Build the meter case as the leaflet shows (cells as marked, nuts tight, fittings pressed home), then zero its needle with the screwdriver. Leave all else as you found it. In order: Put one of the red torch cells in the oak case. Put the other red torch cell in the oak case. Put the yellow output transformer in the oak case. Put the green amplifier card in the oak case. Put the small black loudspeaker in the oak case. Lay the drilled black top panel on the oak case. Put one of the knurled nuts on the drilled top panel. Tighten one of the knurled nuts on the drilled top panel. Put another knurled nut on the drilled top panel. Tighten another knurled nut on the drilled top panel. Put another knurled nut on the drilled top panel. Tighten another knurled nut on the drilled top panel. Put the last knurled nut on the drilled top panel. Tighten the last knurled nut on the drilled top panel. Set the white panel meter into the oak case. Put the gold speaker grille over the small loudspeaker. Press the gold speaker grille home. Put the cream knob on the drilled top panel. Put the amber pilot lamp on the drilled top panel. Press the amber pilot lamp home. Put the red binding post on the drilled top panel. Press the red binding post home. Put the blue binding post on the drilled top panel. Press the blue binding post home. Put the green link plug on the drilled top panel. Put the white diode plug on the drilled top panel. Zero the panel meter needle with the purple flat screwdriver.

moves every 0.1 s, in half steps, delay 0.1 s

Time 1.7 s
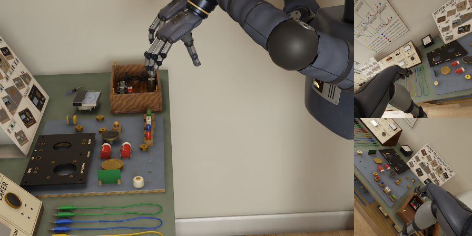C526 R495644690500600500405500469096t515488623i521606624m504606625r487607622l472604602e592595728 L497623582500600500595500531096t515512623i521394624m504394625r487393622l472396602e554590517

hold
R500496500 L500496500
R500484500e500484500 L500484500e500484500
R500468500e500466500 L500468500e500466500
R501454498e500456500 L501454498e500456500
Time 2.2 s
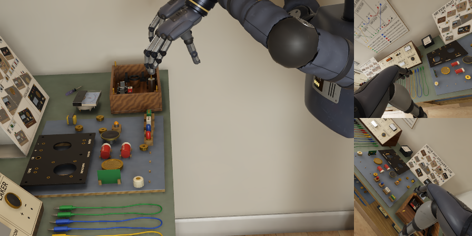C526 R495640690500600500405500469096t515488623i521606624m504606625r487607622l472604602e592591728 L496619582500600500595500531096t515512623i521394624m504394625r487393622l472396602e555587517

R503446500e500456500 L503446500e502454501
R500448500e500458500 L501448498e502454501
R500456500e500458500 L500456500e500458500
R500460500e500458500 L500460500e500458500
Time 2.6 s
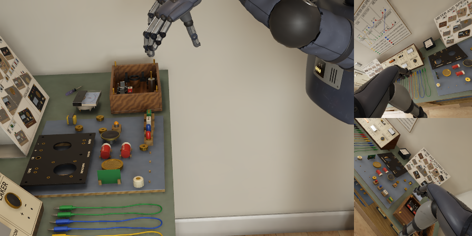C526 R496630690500600500405500469096t515488623i521606624m504606625r487607622l472604602e592582728 L497608581500600500595500531096t515512623i521394624m504394625r487393622l472396602e555577517

R500460500e500458500 L500460500e500458500
R500458500e500458500 L500460500e500458500
R501460498e500458500 L500460500e500460500
R501466498e500460500 L500466500e498462499
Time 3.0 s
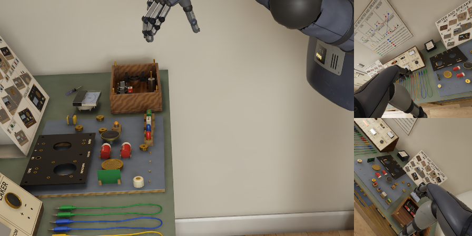C526 R495622690500600500405500469096t515488623i521606624m504606625r487607622l472604602e592575728 L497601582500600500595500531096t515512623i521394624m504394625r487393622l472396602e555570517

R500480500e500468500 L500480500e498474496
hold
hold
hold
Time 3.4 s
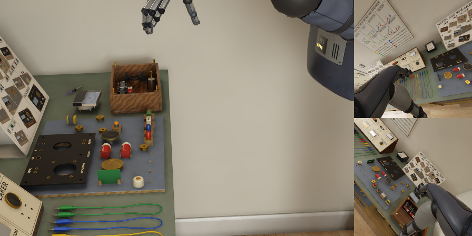C526 R495618690500600500405500469096t515488623i521606624m504606625r487607622l472604602e592569728 L497597582500600500595500531096t515512623i521394624m504394625r487393622l472396602e554565517

hold
hold
R504512488500496497500
R508528476501490493500
R510546465500484487500
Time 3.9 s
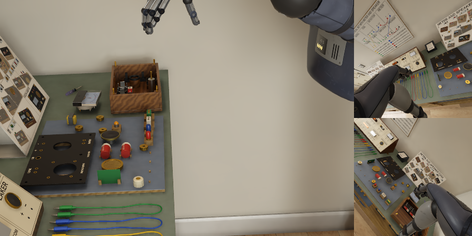C526 R496619689501600500405501468096t515488623i521606624m504606625r487607622l472604602e592569728 L497597582500600500595500531096t515512623i521394624m504394625r487393622l472396602e554565517

R511558453501480483500
R516570444500478480500
R518578438499474479500
R523578434499472479500
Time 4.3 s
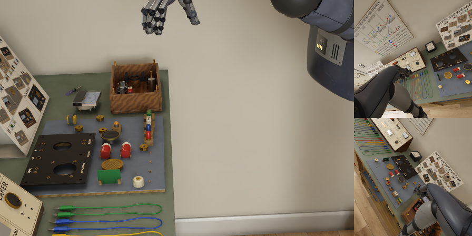C526 R499631680513599501411512455096t515488623i521606624m504606625r487607622l472604602e583573730 L497597582500600500595500531096t515512623i521394624m504394625r487393622l472396602e554565517

R530578435499474479500
R538576438496474479500
R542574439495474481500
R548572439492474481500
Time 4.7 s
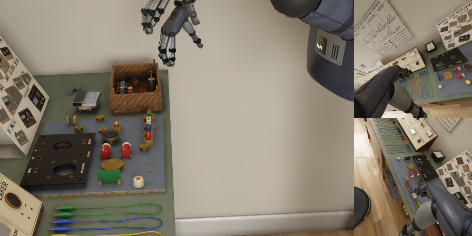C526 R506648666528596504425524438096t515488623i521606624m504606625r487607622l472604602e569583731 L497597582500600500595500531096t515512623i521394624m504394625r487393622l472396602e554565517

R551570438492474481500
R554566441492476481500
R560564443489476481500
R564560444486478482500
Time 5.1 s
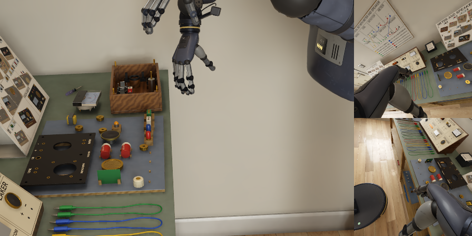C526 R517664653541591506442530424096t515488623i521606624m504606625r487607622l472604602e560598730 L497597582500600500595500531096t515512623i521394624m504394625r487393622l472396602e554565517

R567558443485480483500
R570556443484482485500
R570552443484484485500
R571550444481486485500
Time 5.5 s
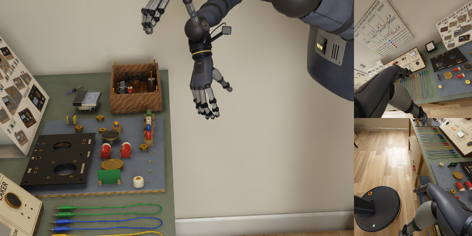C526 R534678639553585503461527412096t515488623i521606624m504606625r487607622l472604602e554615727 L497597582500600500595500531096t515512623i521394624m504394625r487393622l472396602e554565517

R574548444478490486500
R574548444477496487500
R573550445479500488500
R570554446479508488500
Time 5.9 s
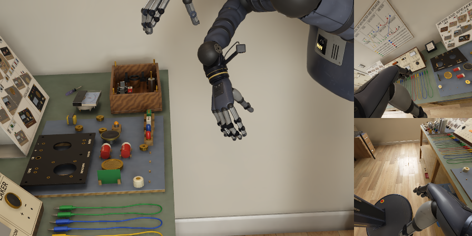C526 R548687628561579495469518407096t515488623i521606624m504606625r487607622l472604602e554624725 L497597582500600500595500531096t515512623i521394624m504394625r487393622l472396602e554565517

R565562449479516491500
R554576461485526496500
R542586475493532499500
R529594495502534501500
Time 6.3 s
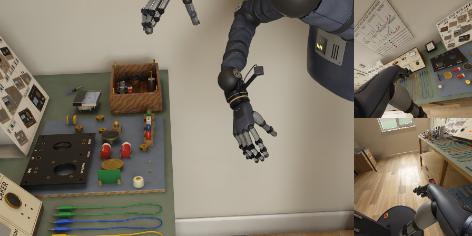C526 R563703617564573475457507410096t515488623i521606624m504606625r487607622l472604602e561638722 L497597582500600500595500531096t515512623i521394624m504394625r487393622l472396602e554565517

R520600513509534505500
R513600528514530508500
R509596540518526509500
R507592549523522510500
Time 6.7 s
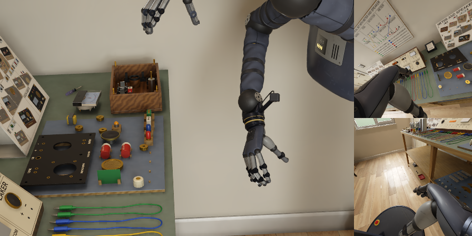C526 R567722619555576467439510422096t515488623i521606624m504606625r487607622l472604602e568643721 L497597582500600500595500531096t515512623i521394624m504394625r487393622l472396602e554565517

R507588556524520511500
R508584562526518512500
R510582566526516512500
R510578569529512512500
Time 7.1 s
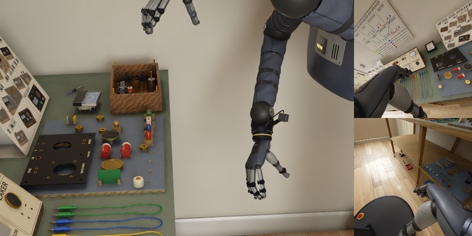C526 R568743632543586474425518436096t515488623i521606624m504606625r487607622l472604602e589650720 L497597582500600500595500531096t515512623i521394624m504394625r487393622l472396602e554565517

R511576570529510512500
R515572572529510512500
R518570575530508513500
R523570574531508512500
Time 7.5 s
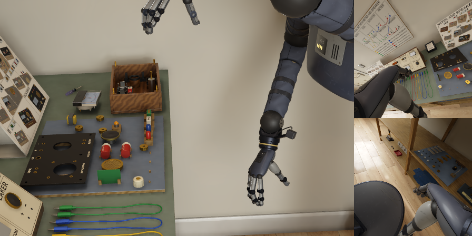C526 R570758646535593486420522445096t515488623i521606624m504606625r487607622l472604602e601653716 L497597582500600500595500531096t515512623i521394624m504394625r487393622l472396602e554565517

R531568567531508509500
R539562551529508505500
R547554531526510502500
R544540512520510500500
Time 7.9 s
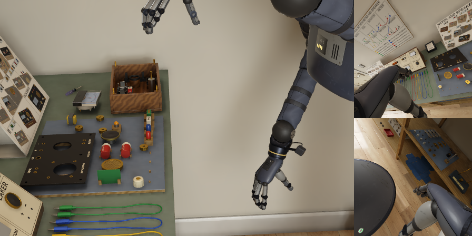C526 R577773661529595505415528456096t515488623i521606624m504606625r487607622l472604602e617657706 L497597582500600500595500531096t515512623i521394624m504394625r487393622l472396602e554565517

R537526498512508497500
R519512495507504498500
hold
hold
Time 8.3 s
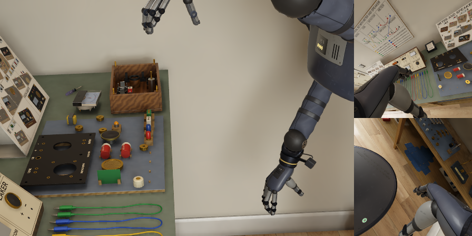C526 R585779663531594513413534464096t515488623i521606624m504606625r487607622l472604602e627660695 L497597581500600500595500531096t515512623i521394624m504394625r487393622l472396602e554565517

hold
hold
hold
R498500499
hold
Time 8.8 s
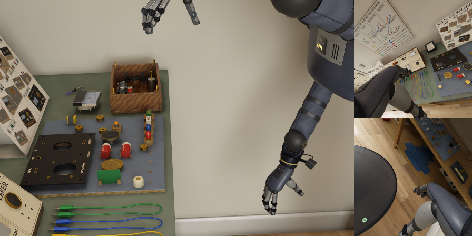C526 R585779662531594513413534464096t515488623i521606624m504606625r487607622l472604602e627660695 L497597582500600500595500531096t515512623i521394624m504394625r487393622l472396602e554565517

R498500499
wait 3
L501500498
L499502494
L497506485503500500500
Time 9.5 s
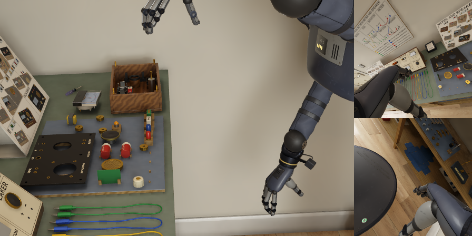C526 R584779662531594513413534464096t515488623i521606624m504606625r487607622l472604602e627661695 L497597581500600500595500531096t515512623i521394624m504394625r487393622l472396602e555565517

L494512472506500499500
L491518460510498500500
L489524449510498500500e509536449
L491530437510498500500e514546440
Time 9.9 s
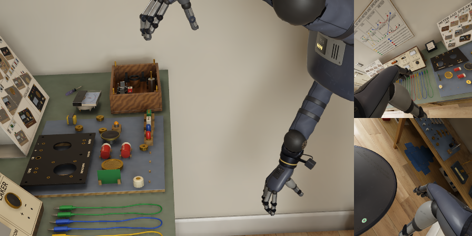C526 R584779662531594513413533464096t515488623i521606624m504606625r487607622l472604602e627661695 L495600576500600504595499531096t515512623i521394624m504394625r487393622l472396602e555568511

L493536428513496500500e520552432
L494542419514496501500e529556427
L499552410514496501500e540560422
L506560401512494501500e549568421
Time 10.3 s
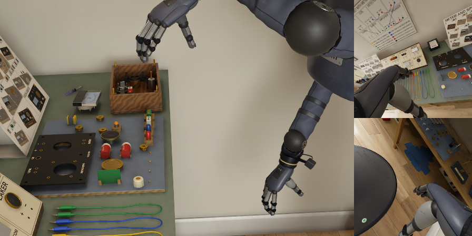C526 R584779662531594513413533464096t515488623i521606624m504606625r487607622l472604602e627661696 L494609559499599514594496534096t515512623i521394624m504394625r487393622l472396602e562582493

L514564397512492501500e562568421
L524568394510490503500e575568424
L534572392508490503500e587568428
L544574392506490502500e593564436
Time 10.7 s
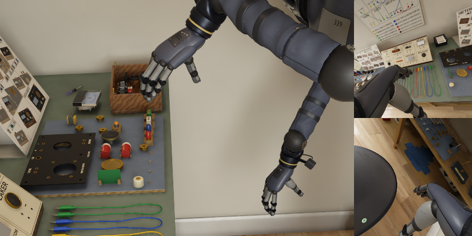C526 R584779662531594513413534464096t515488623i521606624m504606625r487607622l472604602e627661696 L497623537496597522592494539096t515512623i521394624m504394625r487393622l472396602e578597476

L554576395502488501500e604556444
L563574400499488502500e610550454
L574568405497490500500e615534463
L580562413493490499500e615522473
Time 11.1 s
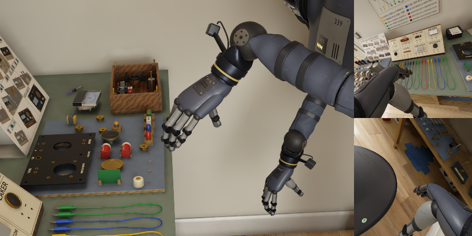C526 R584779662531594513413534464096t515488623i521606624m504606625r487607622l472604602e627661695 L507637517493597523589495546096t515512623i521394624m504394625r487393622l472396602e595606468

L584556421491492498500e616512481
L587550431490494497500e613498489
L586544438490494497500e605490498
L583534448488496496500e596484504
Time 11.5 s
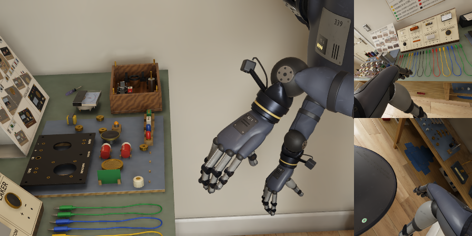C526 R584779662531594513413534464096t515488623i521606624m504606625r487607622l472604602e627661695 L528651498493598516586498552096t515512623i521394624m504394625r487393622l472396602e626608463

L579526457487498495500
L573520465488498493500
L565516472489498494500
L556512477489500494500
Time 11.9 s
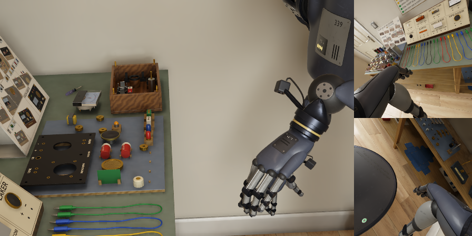C526 R584779662531594513413533464096t515488623i521606624m504606625r487607622l472604602e627661696 L543656490496600508585499553096t515512623i521394624m504394625r487393622l472396602e640604465

L548508484491500495500
L536504490494500495500e530474513
L525504494495500496500
L514504495
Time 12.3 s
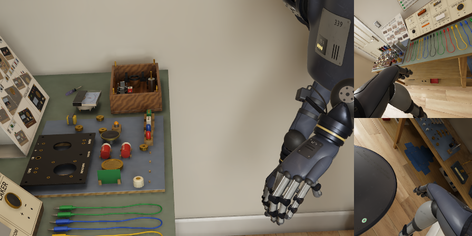C526 R584779662531594513413534464096t515488623i521606624m504606625r487607622l472604602e627661695 L554658486499600501584500554096t515512623i521394624m504394625r487393622l472396602e650599468

L505500496
hold
hold
hold
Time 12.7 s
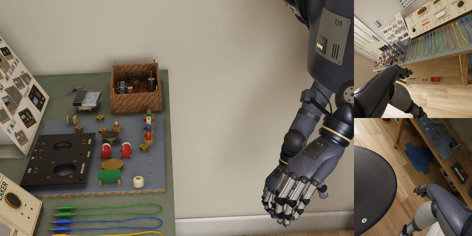C526 R584779662531594513413534464096t515488623i521606624m504606625r487607622l472604602e627661695 L556658485500600500585500553096t515512623i521394624m504394625r487393622l472396602e651597468

B498500495
B493500484
B488500470
L502498504500502500500 B483501458
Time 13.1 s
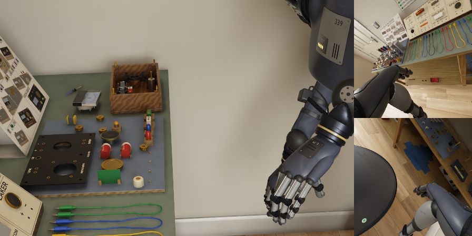C526 R588779664531594512412534466096t515488623i521606624m504606625r487607622l472604602e629661696 L553658487500600500586500551096t515512623i521394624m504394625r487393622l472396602e650597468

R503500502 B478501447
L499500502 B474501439
L500500500 B471502432
B469502425
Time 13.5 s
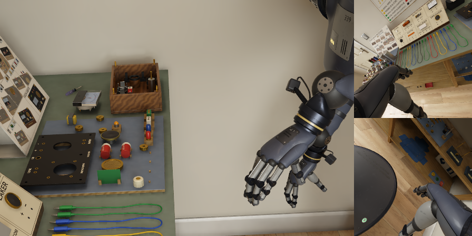C526 R608779671533594507408534481096t515488623i521606624m504606625r487607622l472604602e652660696 L545658503500600500594500535096t515512623i521394624m504394625r487393622l472396602e638597468

B468502424
B469502425
L500500500 B470502427
B471502432
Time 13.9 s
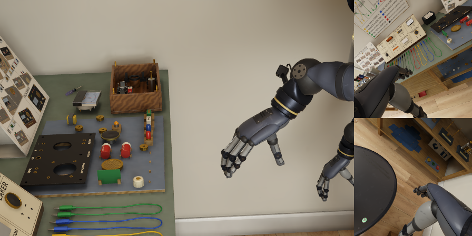C526 R637779675533594499406533503096t515488623i521606624m504606625r487607622l472604602e685660689 L537658526500600500599500513096t515512623i521394624m504394625r487393622l472396602e620597470

B474502440
B478501449
B483501460
L498500499 B488501472
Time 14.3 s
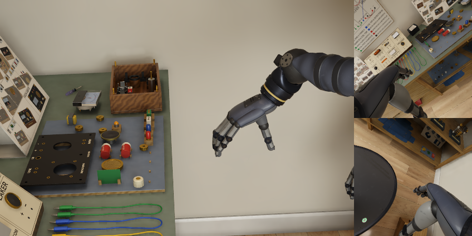C526 R659779674533594493408533519096t515488623i521606624m504606625r487607622l472604602e710660679 L535658544500600500600500496096t515512623i521394624m504394625r487393622l472396602e606597476

R497500500 B494501485
L500500497 B500500494
R497500500 B508500492
B516500484
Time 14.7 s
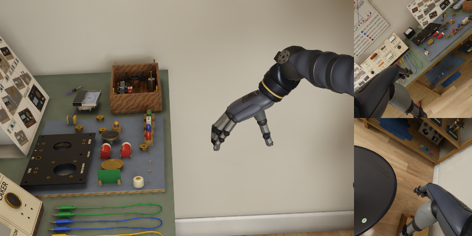C526 R663779674532594492409533523096t515488623i521606624m504606625r487607622l472604602e716661675 L534658549500600500600500491096t515512623i521394624m504394625r487393622l472396602e600597478

B524500474
L494504505 B532499465
R499500502 L495502504 B540499456
B547498450
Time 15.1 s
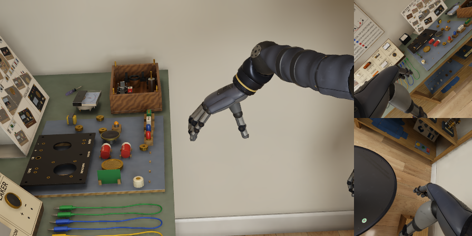C526 R658779677532594490411533530096t515488623i521606624m504606625r487607622l472604602e713661674 L520658563500600501599500483096t515512623i521394624m504394625r487393622l472396602e584597485

B554498444
R500500500 L496500505 B559497439
B563496434
L499500504 B566496430
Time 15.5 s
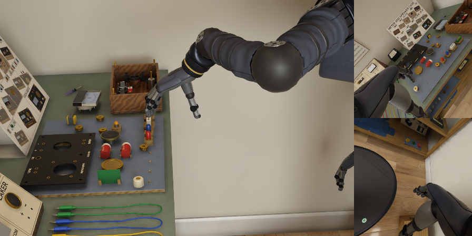C526 R648779686529594484418533547096t515488623i521606624m504606625r487607622l472604602e699660673 L489658602500600501593500464096t515512623i521394624m504394625r487393622l472396602e534597516

B569495429
B571495427
B571495427
B570495429
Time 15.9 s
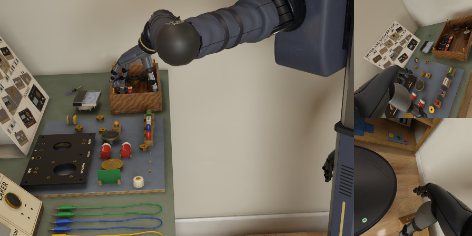C526 R639779698526594478429534562096t515488623i521606624m504606625r487607622l472604602e689660674 L467658645500600500585500447096t515512623i521394624m504394625r487393622l472396602e500597546

B569495429
B567495433
B563496437
B558496442
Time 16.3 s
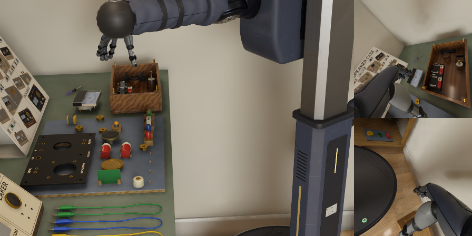C526 R632779714520594473445534577096t515488623i521606624m504606625r487607622l472604602e674660680 L452658703501600500570500429096t515512623i521394624m504394625r487393622l472396602e457597606

B552497447
B546497454
B540498462
L501498496 B532498469
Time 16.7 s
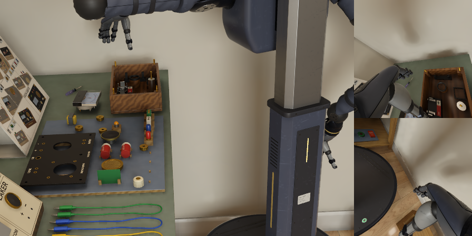C526 R629779725516594470457534584096t515488623i521606624m504606625r487607622l472604602e666660685 L450658740500600500559500419096t515512623i521394624m504394625r487393622l472396602e441597643

B524499477
R501500498 B515499485
L501498493 B507499493
B501499501
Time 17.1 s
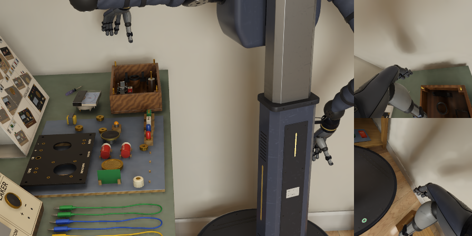C526 R629779729514594469461534586096t515488623i521606624m504606625r487607622l472604602e663660688 L450658753500600500555500417096t515512623i521394624m504394625r487393622l472396602e437597656

B500499510
B500499519
R499500502 B500499529
L500500500 B500499539
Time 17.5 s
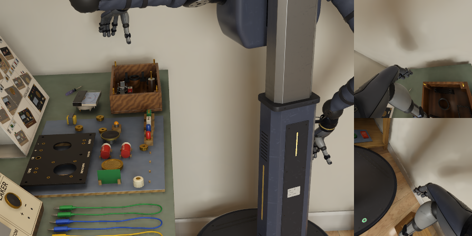C526 R626779732516594470456534584096t515488623i521606624m504606625r487607622l472604602e663660693 L447658746500600500560500420096t515512623i521394624m504394625r487393622l472396602e439597649

L500500497500498500500 B500499548
B500499555
L500500497 B500499562
R499500502 B500499568
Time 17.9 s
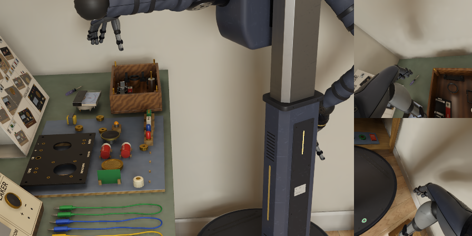C526 R619779740520594473444534575096t515488623i521606624m504606625r487607622l472604602e661661707 L440658724500600500573500431096t515512623i521394624m504394625r487393622l472396602e447597627

B500499573
B500499577
B501499580
B501499581
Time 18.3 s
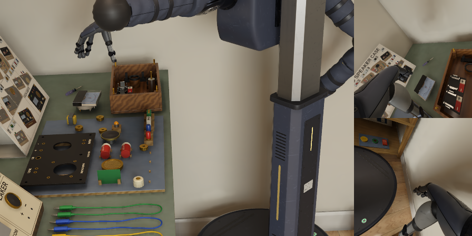C526 R608779748525594478430534563096t515488623i521606624m504606625r487607622l472604602e657661722 L436658697500600500585500447096t515512623i521394624m504394625r487393622l472396602e460597607

B501499582
B500499581
B501499579
B501499576
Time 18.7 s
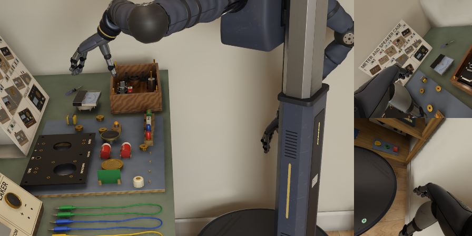C526 R591779756530594485415534542096t515488623i521606624m504606625r487607622l472604602e644661746 L439658660500600500596500472096t515512623i521394624m504394625r487393622l472396602e490596577

B501499572
B501499567
B501499560
B501499554
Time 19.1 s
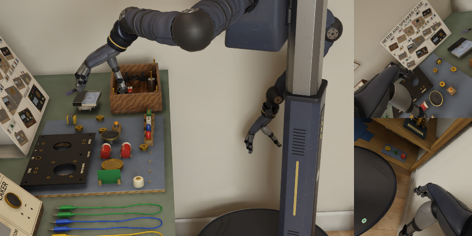C526 R578779758532594491409534525096t515488623i521606624m504606625r487607622l472604602e634661756 L446658636500600500599500490096t515512623i521394624m504394625r487393622l472396602e509596565

B501499545
B501499537
L499500502 B501499528
B501499519
